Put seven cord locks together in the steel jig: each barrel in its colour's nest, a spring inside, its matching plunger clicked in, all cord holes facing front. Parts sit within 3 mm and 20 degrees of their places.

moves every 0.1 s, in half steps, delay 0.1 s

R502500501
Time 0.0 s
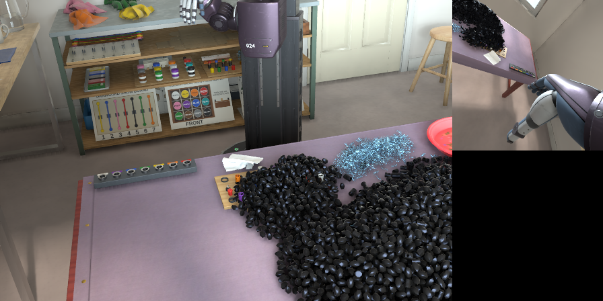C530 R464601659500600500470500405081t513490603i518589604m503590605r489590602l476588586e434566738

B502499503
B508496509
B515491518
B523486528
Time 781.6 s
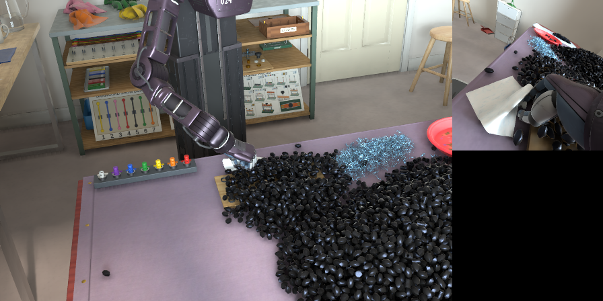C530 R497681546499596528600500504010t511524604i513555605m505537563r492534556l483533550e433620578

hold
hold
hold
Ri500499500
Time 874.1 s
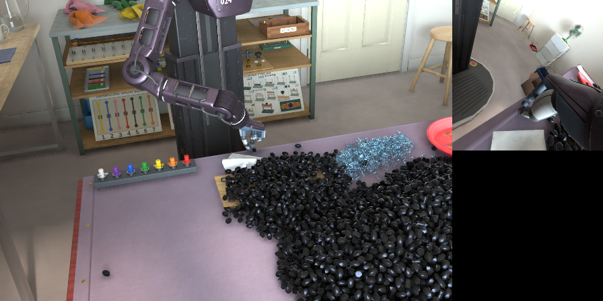C530 R504681574500600500576500565000t513530605i514545606m505537562r492534555l483533550e428618578

R519498486500480500500i499504500
R520500484500478500500i499504500
R520500484500478500500i500504500
R521500485500480500500i500504500
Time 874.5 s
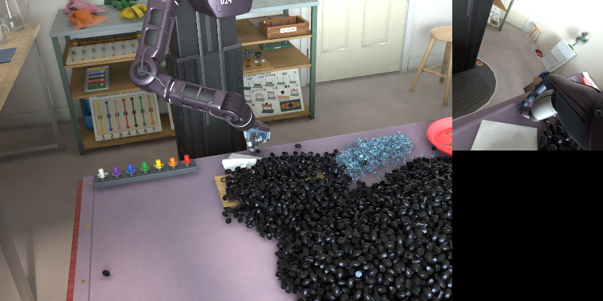C530 R507681571500600500567500574000t513530605i514545606m505537562r492534555l483533550e435619574

R523498486500480500500i500504500
R523500486500480500500i499504500e537490474
R523500488500486500500i499504500e531488474
R520498489i499504500e524488480
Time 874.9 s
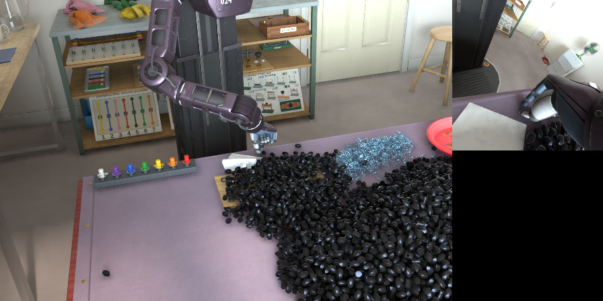C530 R511681568500600501556499583000t513530605i514545606m505537562r492534555l483533550e443617569

R517498492i500504500e519492486
R517498492i500504500e516492487
R518500493i500504500e517494490
R518500493i499504500
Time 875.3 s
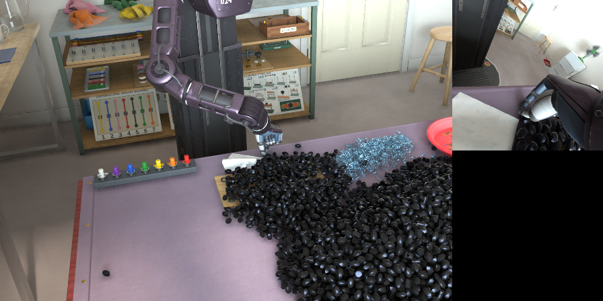C530 R515681566500600501555499583000t513530605i514545606m505537562r492534555l483533550e447616567

R510492496498506499500i499504500
R501478503498518499500i499504500
R502474510500528500500i500504500
R513478516500530500500i500504500
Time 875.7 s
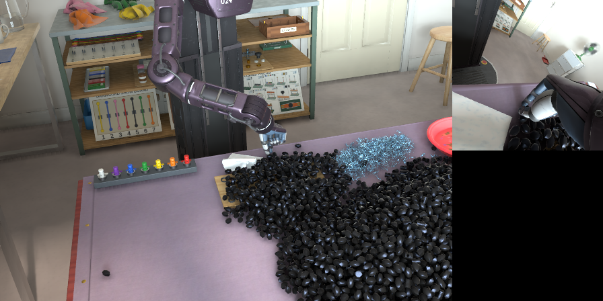C530 R516678565500600500562500579000t513530605i514545606m505537562r492534555l483533550e444615567

R523482518500530500500i500504500
R527482518500530500500i499504500
R526484520500530500500i499504500
R524484519500528500500i499504500
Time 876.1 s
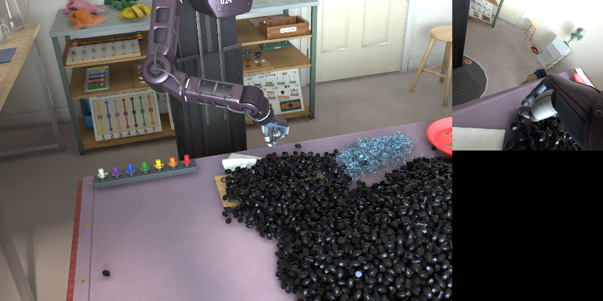C530 R521674569500600500577500564000t513530605i514545606m505537562r492534555l483533550e442617569

R528488521500528500500i500504500
R534494521500528500500i500504500
R537500520500528500500i500504500
R538502523500528500500i499504500
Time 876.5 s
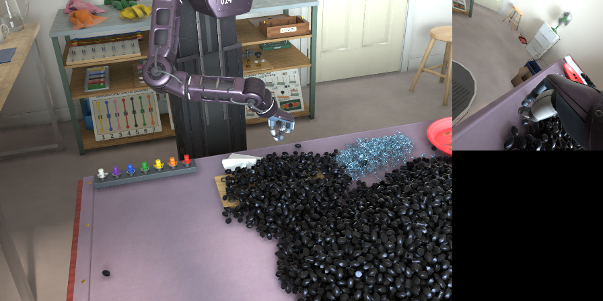C530 R527673573500600500588500547000t513530605i514545606m505537562r492534555l483533550e444620572

R539500521500528500500i499504500
R539500521498528499500i499504500
R528500516498520499500i500504500
R513500510500510500500i500504500
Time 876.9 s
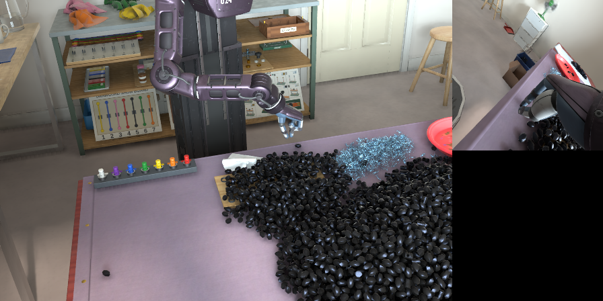C530 R534673577500600500596500529000t513530605i514545606m505537562r492534555l483533550e448623578

Ri500504500
Ri499504500
Ri499504500
Ri499504500
Ri500504500
R501502503i500504500
Ri500504500
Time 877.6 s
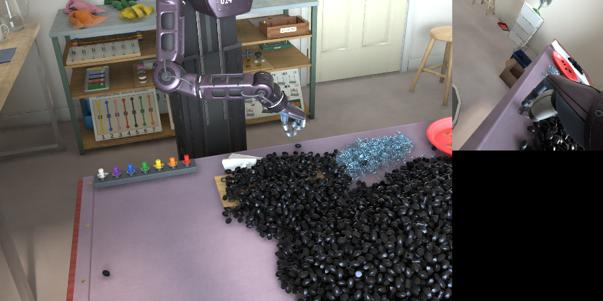C530 R535673577500600501596500527000t513530605i514545606m505537562r492534555l483533550e448624578

Ri499504500
Ri499504500
Ri499504500
Ri500504500
Ri500504500
Ri500504500
Ri499504500
Ri499504500
Ri499504500
Ri500504500
Ri500504500
Ri500504500
Ri499504500
Ri499504500
Ri499504500
Ri500504500
Ri500504500
Ri500504500
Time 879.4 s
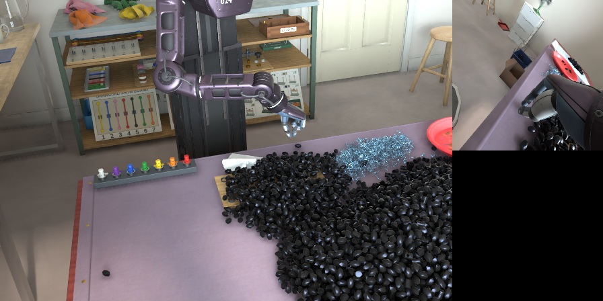C530 R535673577500600501596500527000t513530605i514545606m505537562r492534555l483533550e448624578

Ri499504500
Ri499504500
Ri499504500
Ri500504500
Ri500504500
Ri500504500
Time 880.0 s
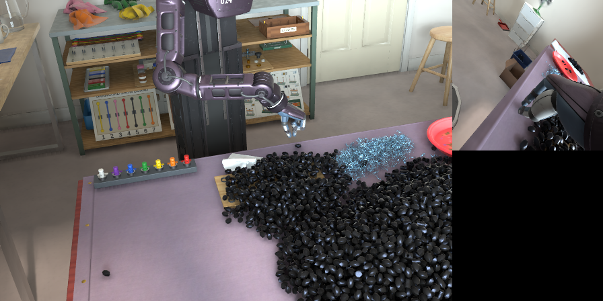C530 R535673577500600501596500527000t513530605i514545606m505537562r492534555l483533550e448624578

Ri499504500
Ri499504500
Ri499504500
Ri500504500
R508512506498504499500i500504500
R517530512498510499500i500504500
R519532512498510499500i499504500
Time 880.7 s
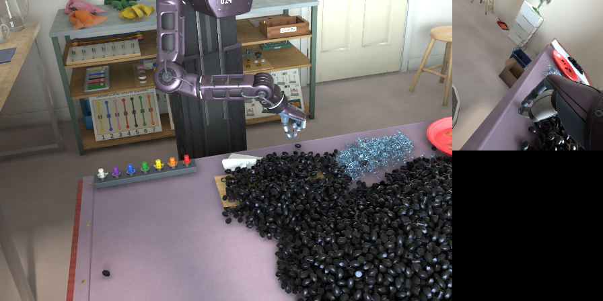C530 R536676578500600500597500524000t513530605i514545606m505537562r492534555l483533550e449625580

R510524507499506502500i499504500
R505518504i499504500
R502516501i500504500
R502512494i500504500
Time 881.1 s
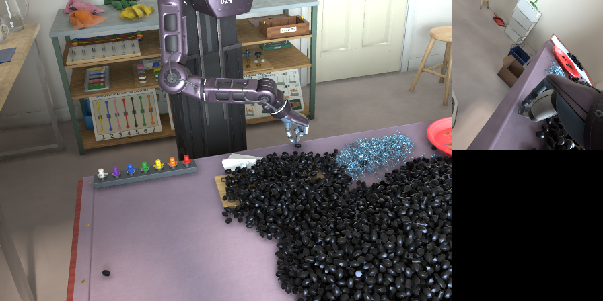C530 R538680579499600500598501522000t513530605i514545606m505537562r492534555l483533550e451626582

R507504483i500504500
R508500477i499504500
R506500475i499504500
R506500475i499504500
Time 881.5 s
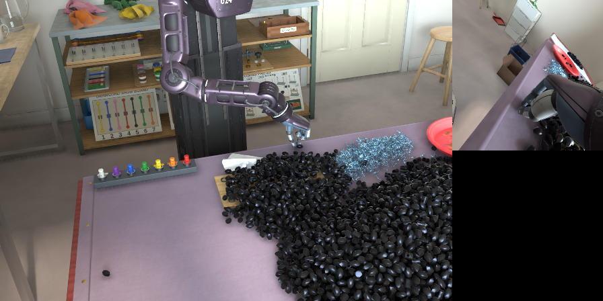C530 R539681575500600500598500522000t513530605i514545606m505537562r492534555l483533550e453625580

R506500475i500504500
R508498477i500504500
R508498477i500504500
R504490484500502500500i499504500
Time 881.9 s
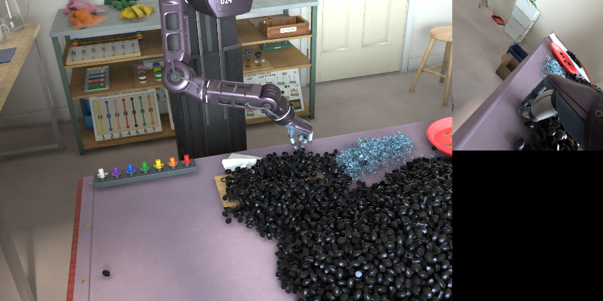C530 R540681570500600500598500522000t513530605i514545606m505537562r492534555l483533550e455624578

R499478497498506499500i499504500
R489466500498516499500i499504500
R477460492500524500500i500504500
R472458484500528500500i500504500
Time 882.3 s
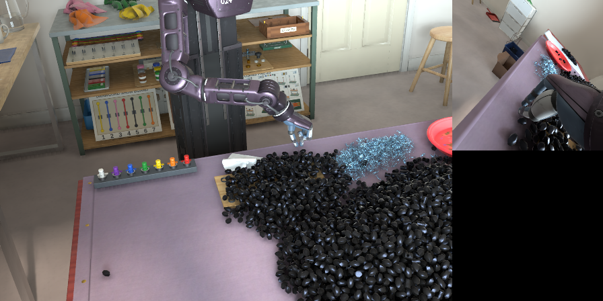C530 R538675568500600500599500512000t513530605i514545606m505537562r492534555l483533550e451624578

R471456481500530500500i500504500
R470458483500530500500i499504500
R470458483500530500500i499504500
R465466474500530500500i499504500
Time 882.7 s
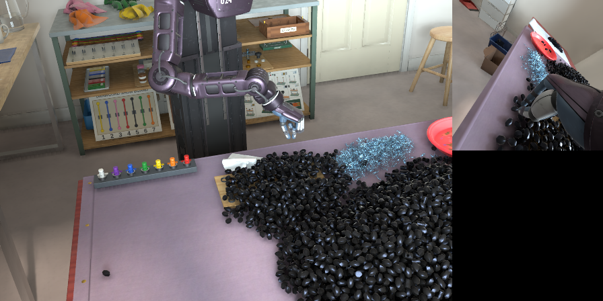C530 R531666564500600500600500491000t513530605i514545606m505537562r492534555l483533550e443624580

R456474462500532500500i500504500
R450480453500534500500i500504500
R449484452499534502500i500504500
R447484451499534502500i499504500
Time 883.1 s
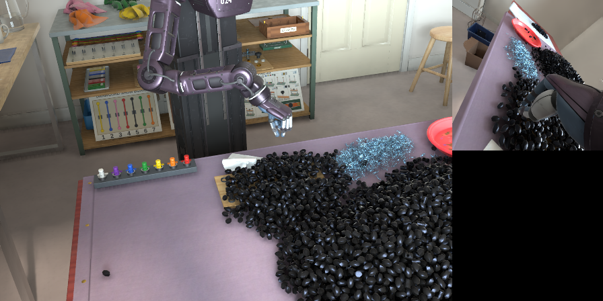C530 R520661554500600500594500465000t513530605i514545606m505537562r492534555l483533550e436623581

R447482451500534500500i499504500
R447482451500534500500i499504500
R447484451500534500500i500504500
R447484451499534502500i500504500
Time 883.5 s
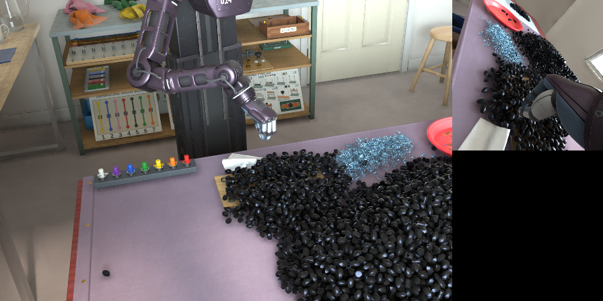C530 R510658545501600500584500446000t513530605i514545606m505537562r492534555l483533550e428621582

R449482452499534502500i500504500
R450486448499534502500i499504500
R455494448500532500500i499504500
R457500447500532500500i499504500
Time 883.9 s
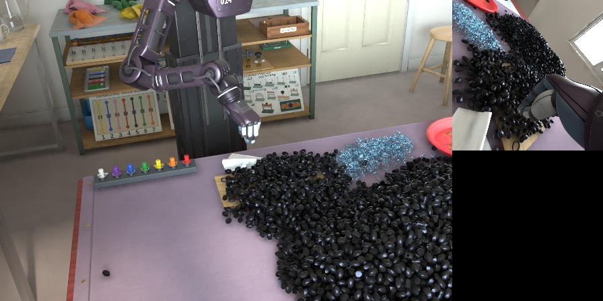C530 R500655535500600500569500428000t513530605i514545606m505537562r492534555l483533550e424619583

R457500447500532500500i500504500
R457498447497532501500i500504500
R457498447497530501500i500504500
R457500447499530502500i499504500
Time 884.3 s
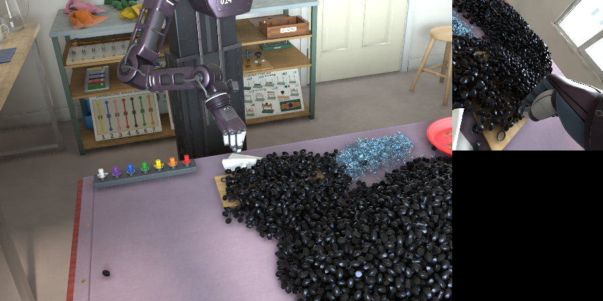C530 R491655524500600500552500414000t513530605i514545606m505537562r492534555l483533550e423619582

R457500447500530500500i499504500
R470498463500522500500i499504500
R487498484i500504500
Ri500504500
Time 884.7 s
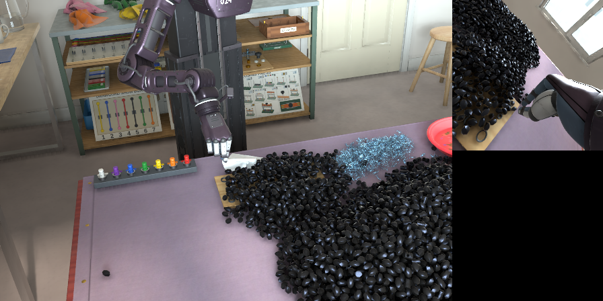C530 R484655516500600500538500408000t513530605i514545606m505537562r492534555l483533550e424618581

Ri500504500
Ri499504500
R501500503i499504500
Ri499504500
Ri500504500
Ri500504500
Ri500504500
Ri499504500
Ri499504500
Ri499504500
Ri500504500
Ri500504500
Ri500504500
Ri499504500
Ri499504500
Ri499504500
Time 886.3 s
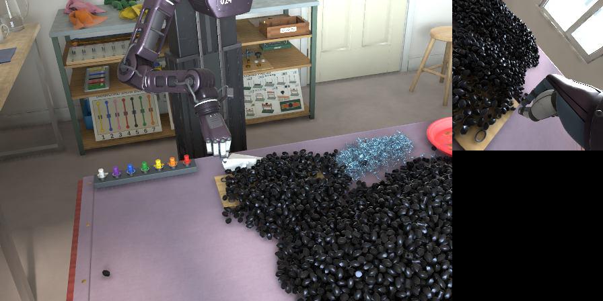C530 R484655516500600500539500408000t513530605i514545606m505537562r492534555l483533550e424618581

Ri500504500
Ri500504500
Ri500504500
Ri499504500
Ri499504500
Ri499504500
Ri500504500
Ri500504500
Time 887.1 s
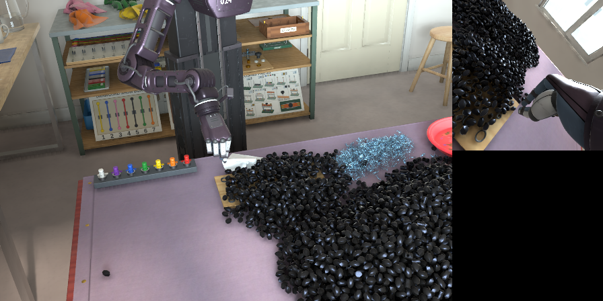C530 R484655516500600500539500408000t513530605i514545606m505537562r492534555l483533550e424618581

Ri500504500
Ri499504500
Ri499504500
Ri499504500
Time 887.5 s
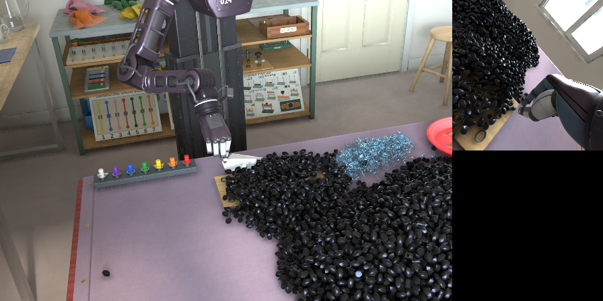C530 R484655516500600500539500408000t513530605i514545606m505537562r492534555l483533550e424618581

Ri500504500
Ri500504500
Ri500504500
Ri499504500
Ri499504500
Ri499504500
Ri500504500
Ri500504500
Ri500504500 B499498500
Ri499504500 B497491500
Ri499504500 B493481500
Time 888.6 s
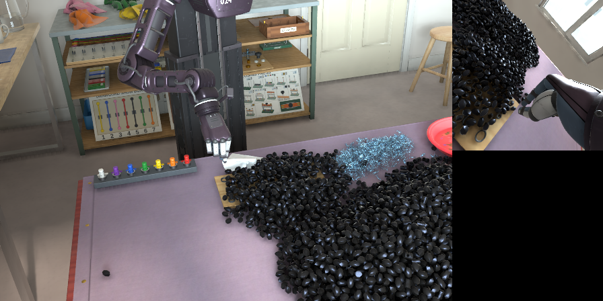C530 R484655516500600500539500408000t513530605i514545606m505537562r492534555l483533550e422618581

Ri499504500 B489469500
Ri500504500 B486459500
Ri500504500 B483452500
Ri500504500 B481447500
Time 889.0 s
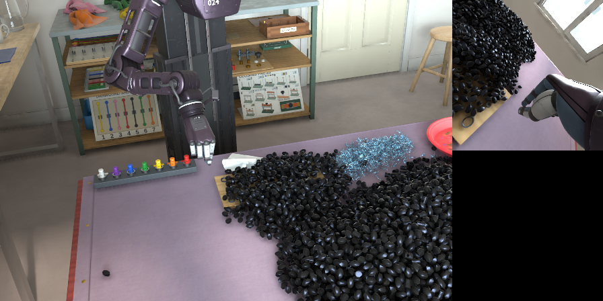C530 R469655513500600500539500408000t513530605i514545606m505537562r492534555l483533550e405618577

Ri499504500 B480443500
Ri499504500 B481444500
Ri499504500 B482448500
Ri500504500 B483452500
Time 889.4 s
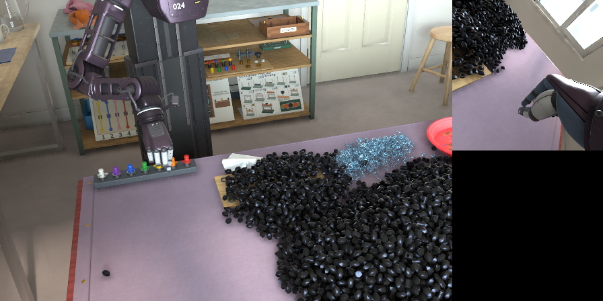C530 R443656507500600500539500408000t513530605i514545606m505537562r492534555l483533550e380618572

Ri500504500 B486459500
Ri500504500 B489469500
Ri499504500 B493480500
Ri499504500 B497491500
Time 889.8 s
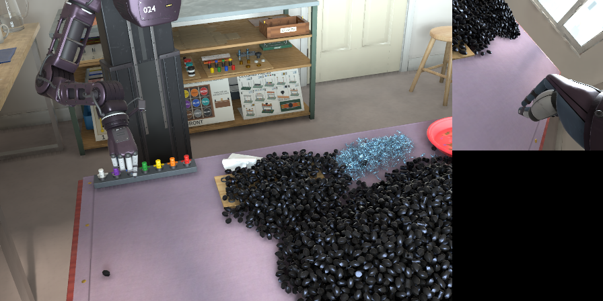C530 R426656504500600500539500408000t513530605i514545606m505537562r492534555l483533550e366618569

Ri499504500
Ri500504500
Ri500504500
Ri500504500
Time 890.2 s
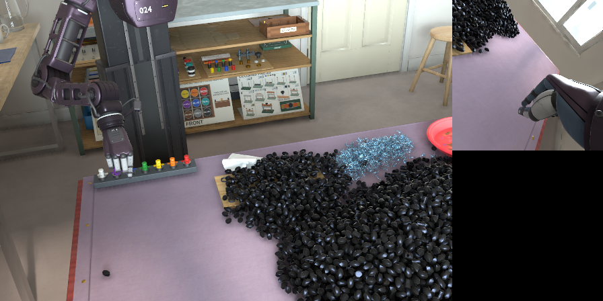C530 R426655503500600500539500408000t513530605i514545606m505537562r492534555l483533550e365618568

Ri499504500
Ri499504500
Ri499504500
Ri500504500
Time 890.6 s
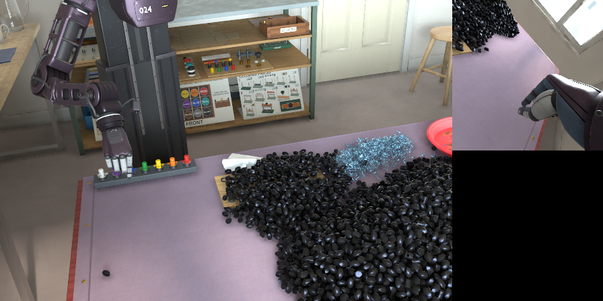C530 R426655503500600500539500408000t513530605i514545606m505537562r492534555l483533550e365618568

Ri500504500
Ri500504500
Ri499504500
R498494484498502499500i499503500
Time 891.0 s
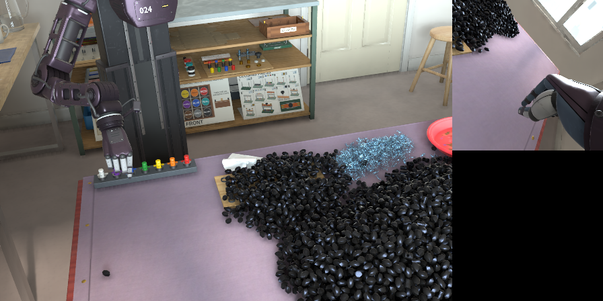C530 R426655503500600500539500408000t513530605i514545606m505537562r492534555l483533550e365618568

R491486450496504498500t500501500i500503500
R484478419494506498500i500503500
R482474405492506499500i500504500
R482474405490506498500i499504500
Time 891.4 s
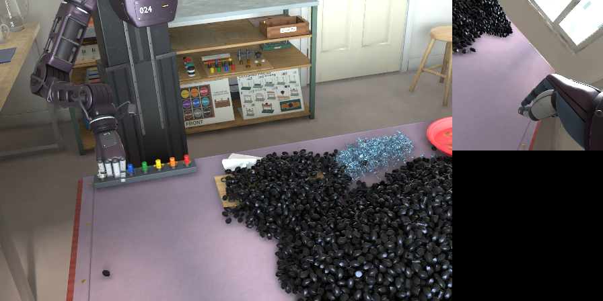C530 R422651487501600496535496406000t513531605i514544606m505537562r492534555l483533550e368615562

R481474407490506498500i499504500
R481474407491508496500i499504500
R482474405491508496500i500504500
R483474408492508499500i500504500
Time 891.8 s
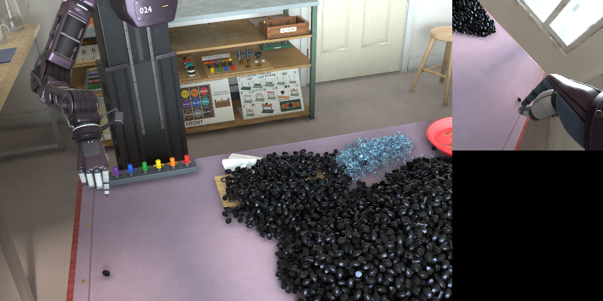C530 R419647470503600491531490405000t513531605i514544606m505537562r492534555l483533550e373610552

R481474407492506499500i500504500
R483474408490506498500i499504500
R483474408490508498500i499504500
R486478425492506499500i499504500
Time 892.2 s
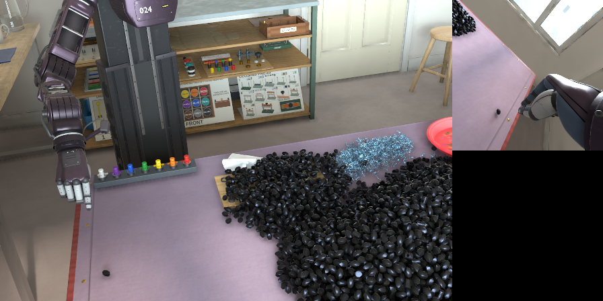C530 R415642450504599486526485405000t513531605i514544606m505537562r492534555l483533550e383602542

R493486460i500504500
Ri500504500
Ri500504500
Ri499504500
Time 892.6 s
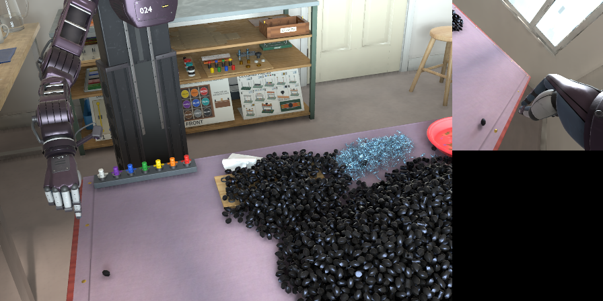C530 R414641445504599484525483405000t513531605i514544606m505537562r492534555l483533550e386598538

Ri499504500
Ri499504500
Ri500504500
R501496503i500504500
Ri500504500
Ri499504500
Ri499504500
Ri499504500
Ri500504500
R501504503i500504500
R501516503i500504500e500518500
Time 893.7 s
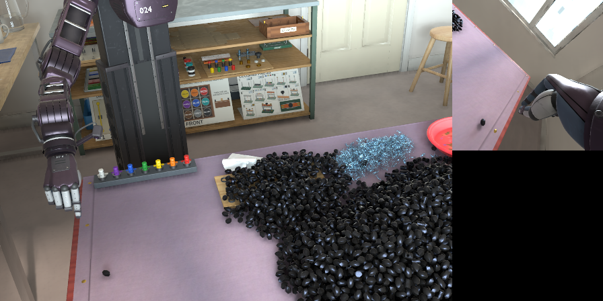C530 R414641445504599484525483405000t513531605i514544606m505537562r492534555l483533550e386598538

R501532503i499504500e497536501
R501546503i499504500e497548501
R499554502i499504500e502548501
R501554503i500504500e504548502
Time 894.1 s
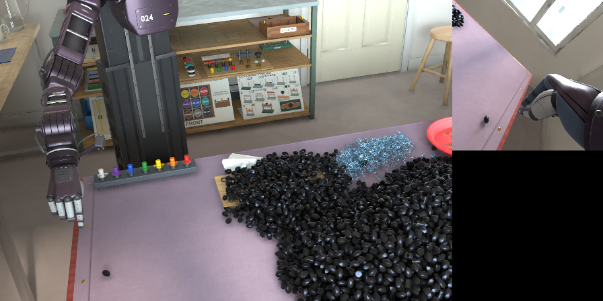C530 R414650445504599484525483405000t513531605i514544606m505537562r492534555l483533550e387606538

R501548503i500504500e502546501
R501546503i500504500e500546500
R501544503i499504500e500546500
R501542503i499504500e500546500
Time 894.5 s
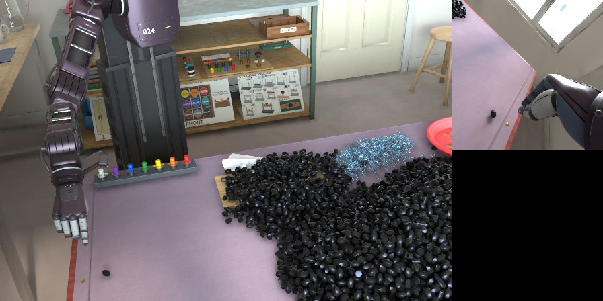C530 R414660445504599484525483405000t513531605i514544606m505537562r492534555l483533550e387616538

R501542503i499504500e500546500
R501544503i500504500e500546500
R501538503i500504500e497544501
R501524503i500504500e496538500
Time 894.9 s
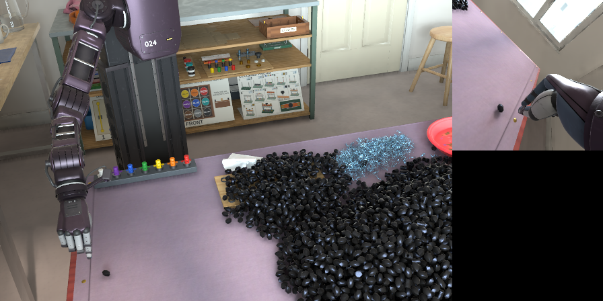C530 R414669445504599484525483405000t513531605i514544606m505537562r492534555l483533550e387625538

Ri499504500
Ri499504500
Ri499504500
Ri500504500
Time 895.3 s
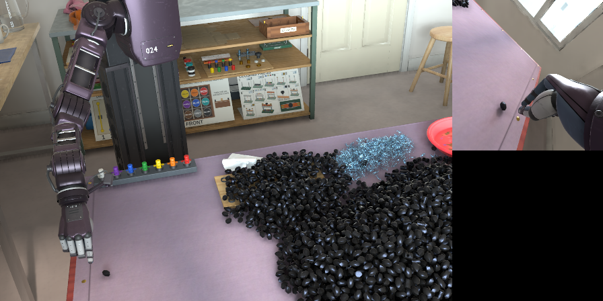C530 R414670445504599483525483405000t513531605i514544606m505537562r492534555l483533550e386628538

Ri500504500
Ri500504500
Ri499504500
Ri499504500
Ri499504500
Ri500504500
Ri500504500
Ri500504500
Ri499504500
Ri499504500
Ri499504500
Ri500504500
Ri500504500
Ri500504500
Ri499504500
Ri499504500
Ri499504500
Ri500504500
Ri500504500
Ri500504500
Ri499504500
Ri499504500
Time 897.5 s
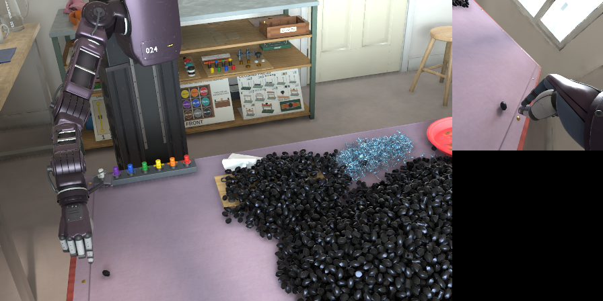C530 R414670445504599484525483405000t513531605i514544606m505537562r492534555l483533550e386628538

Ri499504500
Ri500504500
Rt500501500i500503500
R501508503500502500500t499499500i499505500
R504522502i499505500
R504532500498502499500i499505500
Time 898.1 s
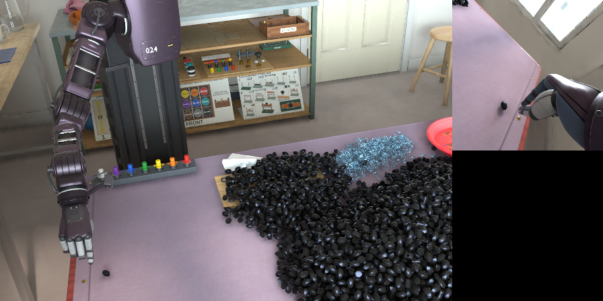C530 R414672445504599484524483404000t513530605i514545606m505537562r492534555l483533550e387628538

R506532501498504499500i500504500
R506528502i499504500
R504520502i499504500
R504514502i499504500
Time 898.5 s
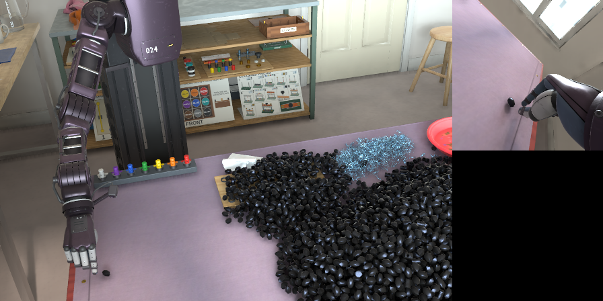C530 R415679444504598483522482404000t512530605i514545606m505537562r492534555l483533550e391628538

R503512503i499504500
R505508504i499504500
R511502505i499504500
R515498506499498502500i499504500
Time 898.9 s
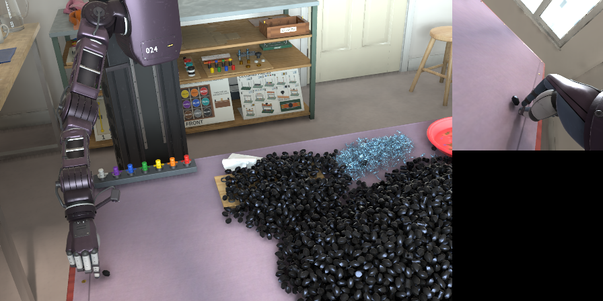C530 R416681445504598483522482404000t512530605i514545606m505537562r492534555l483533550e392628538

R518498508i500504500
R518498508500498500500i500504500
R517498505i500504500
R517498507i499504500
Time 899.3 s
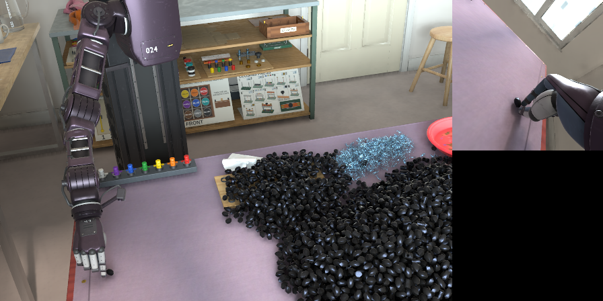C530 R419681446504598483524482404000t512530605i514545606m505537562r492534555l483533550e393629538

R517498507i499504500
R522498509500498500500i499504500
R532498511500494500500i500504500
R540498513500492500500i500504500
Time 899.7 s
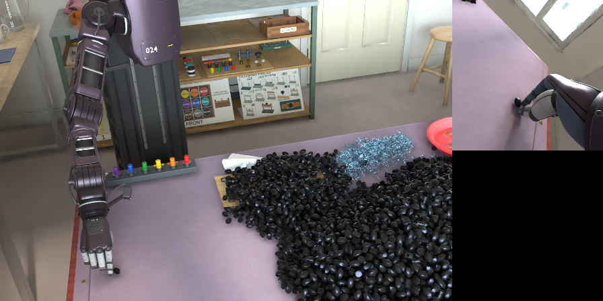C530 R424681447504598483525483405000t512530605i514545606m505537562r492534555l483533550e395630539

R542498514500494500500i500504500
R540498513500494500500i499504500
R541498515500494500500i499504500
R541498515500492500500i499504500
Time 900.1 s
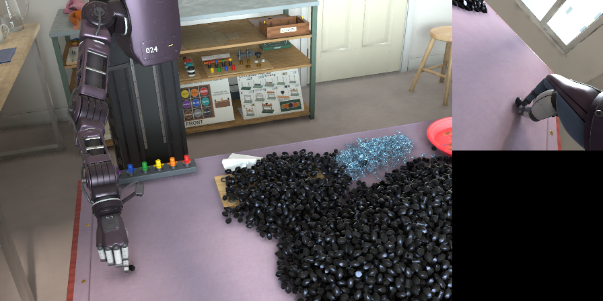C530 R434681449505599484530483406000t512530605i514545606m505537562r492534555l483533550e398631540

R540498517500494500500i500504500
R539498516498494499500i500504500
R539498516498494499500i500504500
R539498516500492500500i499504500
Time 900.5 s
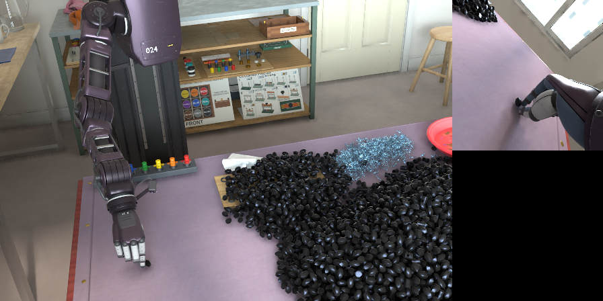C530 R440681452506598483534482408000t512530605i514545606m505537562r492534555l483533550e401632541

R539498516500492500500i499504500
R540498517500494500500i499504500
R538498518500496500500i500504500
R539498521500496500500i500504500
